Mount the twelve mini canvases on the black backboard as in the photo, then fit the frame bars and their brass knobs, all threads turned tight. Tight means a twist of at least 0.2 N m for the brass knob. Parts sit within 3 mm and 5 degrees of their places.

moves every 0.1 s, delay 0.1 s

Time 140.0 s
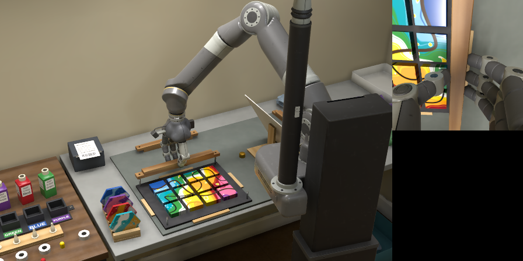C532 R483816715500600500456500590020t500478675i530522678m500522678r470522678e550676702

hold
R500500500
R500501500499499500500
R500503501
R501505501
R501505500
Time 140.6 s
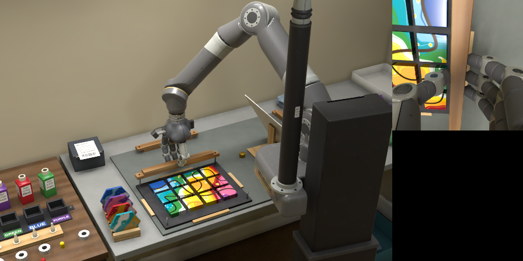C532 R483817715500600499455501589020t500478675i530522678m500522678r470522678e550677703

R500505499
R500505500
R500505500
R500505500
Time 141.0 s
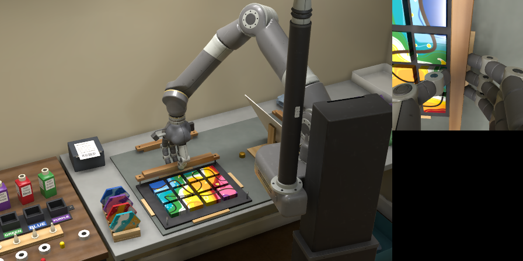C532 R483819715500600499455501590020t500478675i530522678m500522678r470522678e550678704

R500505500
R500507500
R500500500500500500500
Rt500517494r500490497
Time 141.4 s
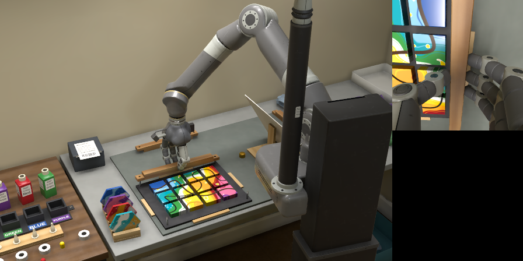C532 R483820715500600499455501590020t500478675i530522678m500522678r470522678e549679704

hold
hold
hold
hold
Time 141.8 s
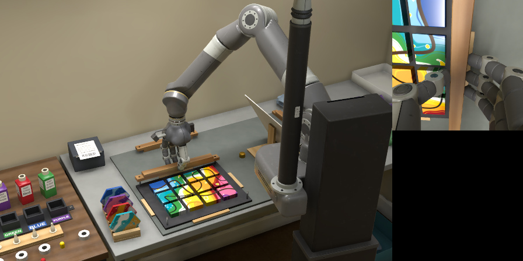C532 R483820715500600499456501590021t500478675i530522678m500522678r470522678e549678704

hold
R501499499500499500500
R502499498500498500500
R502500498500498500500
R501500498500498500500
hold
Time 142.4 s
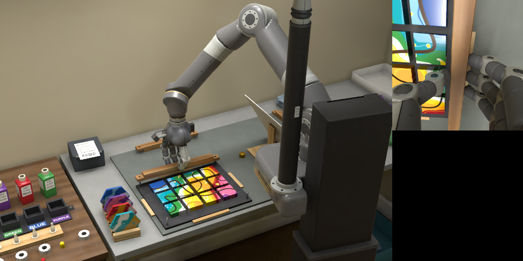C532 R483820715500600499454500589020t500478675i530523678m500522678r470522678e549678704

R501500499500501499500
R500501501500503499500
R500501502500504500500
hold
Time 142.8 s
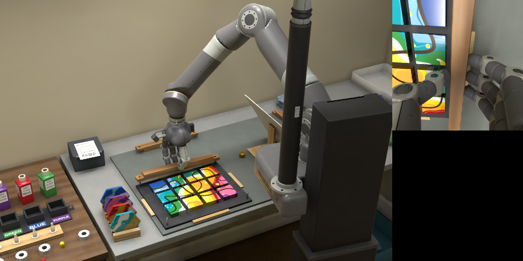C532 R483820715500600500456500590020t500478675i530522678m500522678r470522678e549678703

R501499501
R502500499499498500500
R502500497499495500500
R501500497500496500500
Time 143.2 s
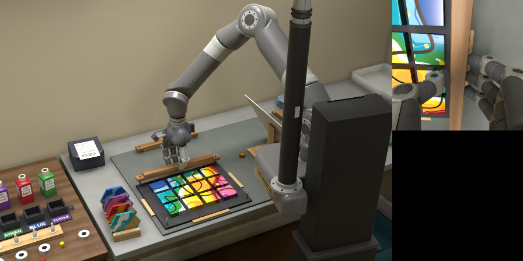C532 R483820715500600500457500590020t500478675i530522678m500522678r470522678e549678704

R499500497
R498500498500501500500
R498500499500502500500
R500500500
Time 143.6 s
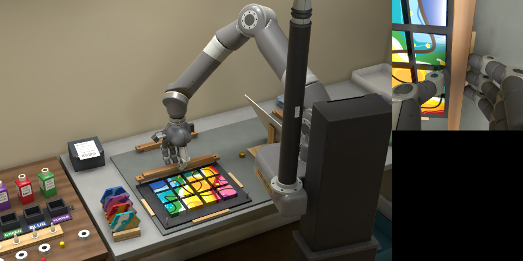C532 R483820715500600500454500589020t500478675i530523678m500522678r470521678e549678703

R501500500
R501502500
R501504500
R501504500
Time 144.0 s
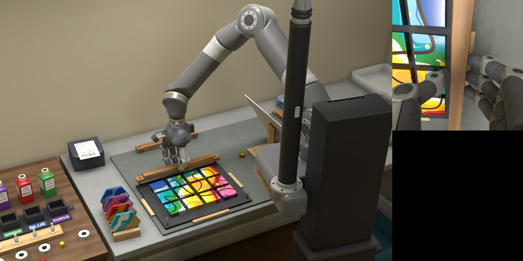C532 R483821715500600500455500589020t500478675i530522678m500522678r470521678e548679703

R501506500
R501508500499501500500
R500499500500500500500
R500499500500500500500
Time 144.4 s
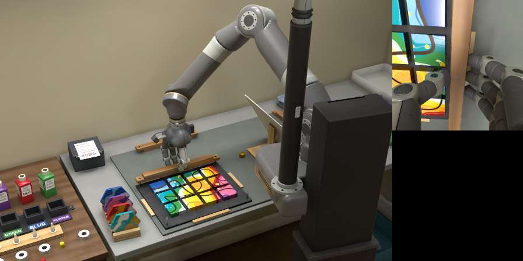C532 R483821715500600500456500590020t500478675i530522678m500522678r470521677e548679704

R500500500
hold
hold
hold
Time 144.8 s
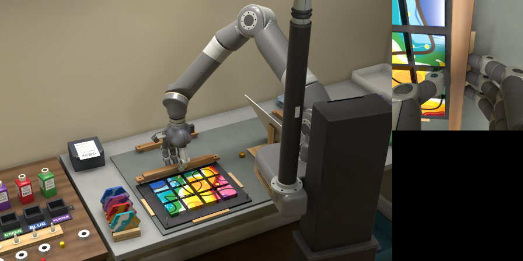C532 R483821715500600500456500590020t500478675i530522678m500522678r470522678e548679703

hold
R500499500500499500500
R499499501500498500500
R499500501500497500500
hold
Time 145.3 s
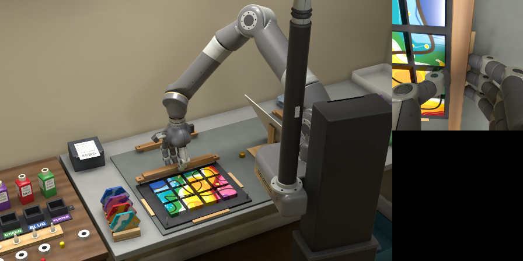C532 R483821715500600500454500589020t500478675i530522678m500522678r470521678e548679704

R500500500500500500500
R501500499500502500500
R502500498500504500500
R501500497500504500500
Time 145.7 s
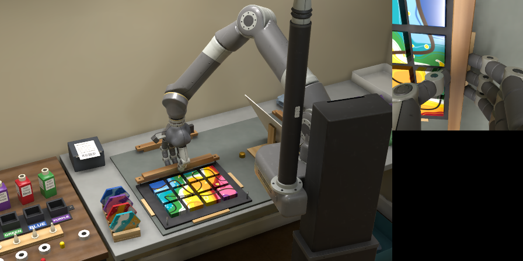C532 R483821715500600500455500589020t500478675i530522678m500522678r470521678e548679704

hold
R499500498499499500500t500516494m500489496
R499500500499496500500
R499500501500495500500
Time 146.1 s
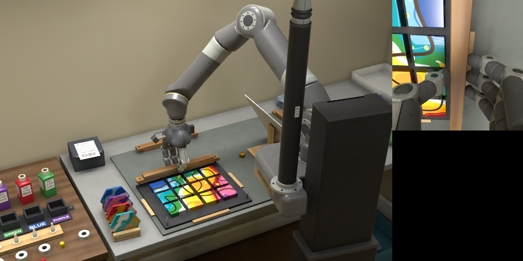C532 R483822715500600500457500590020t500478675i530522678m500522678r470522678e548679703

R501500502
R502500501500500500500
R502500500500502500500
R501500499500502500500
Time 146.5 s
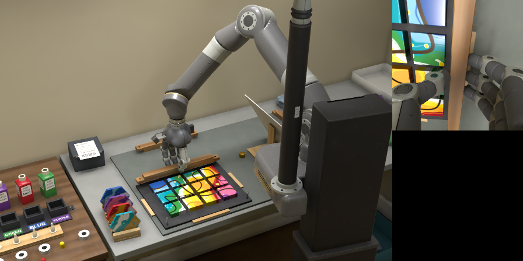C532 R483822715500600499453500589020t500478676i530522678m500522678r470521678e548679704

hold
R500500499
R500502499
R500503499
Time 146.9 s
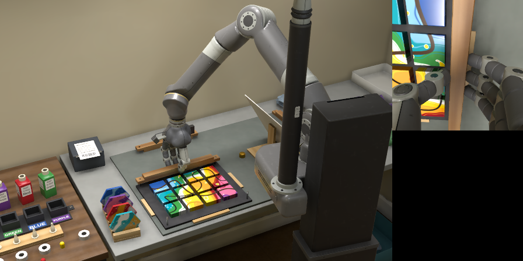C532 R483822715500600500455500589020t500478676i530522678m500522678r470521678e548679703

R500503499
R500503499
hold
hold
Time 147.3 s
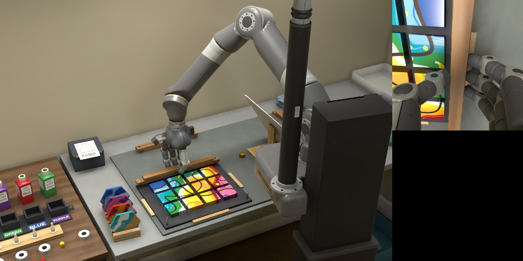C532 R483824715500600500455500589020t500478676i530522678m500522678r470521678e547680704

hold
R501499500t500510496i500493498m500493498r500494498
Rt500502500i500499500m500499500r500499500
Rt500499500i500501500m500501500r500501500
Rt500498500i500503500m500503500r500503500
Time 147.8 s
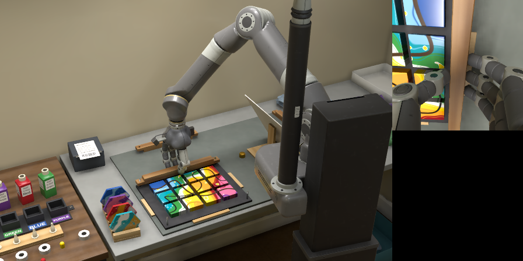C532 R483824715500600500455500589022t500477676i530523678m500522678r470522678e547680704

R500498500t500497500i500504500m500504500r500504500
Rt500493500i500506500m500506500r500506500
R501495502t500492500
R503490505r500504500
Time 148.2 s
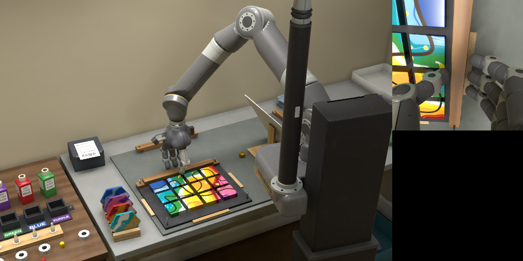C532 R483823715500600499455501589032t500472676i530528678m500527678r470527678e547680704

R509486512
R514484521m500501500
R520485532500498500500
R525487541500495500500
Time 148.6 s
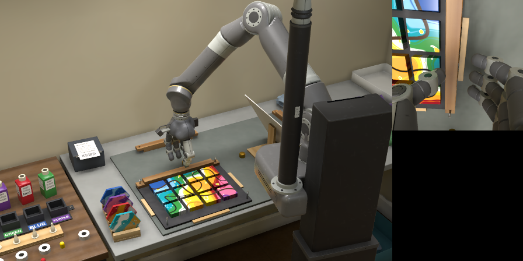C532 R487817722500600500455500589039t500468676i530530678m500530678r470530678e552676704

R528488548499491500500
R530488553499487500500e533506519
R530488554500482500500e532508518
R529488555500479500500e529509516
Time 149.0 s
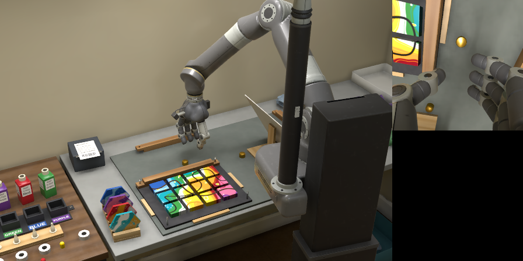C532 R499812741500600499443501582039t500468676i530530678m500530678r470530678e566677711

R527486555500477500500e525511514
R527485555501475500500e523512513
R529484554501475500500
R532485552500476500500
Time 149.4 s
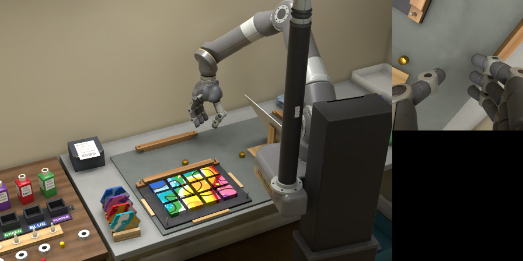C532 R513805768500600499416500554039t500468676i530530678m500530678r470530678e578681717

R536486549500476500500
R541488545501475500500
R548492538501475500500
R555496529500475500500
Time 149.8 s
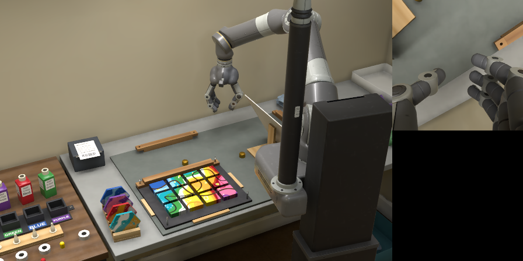C532 R531799789500600499402500518039t500468676i530530678m500530678r470530678e587687721

R559501520501475500500e536503501
R561504512501476500500e539501498
R562508505500478499500e539500496
R562510502500479499500
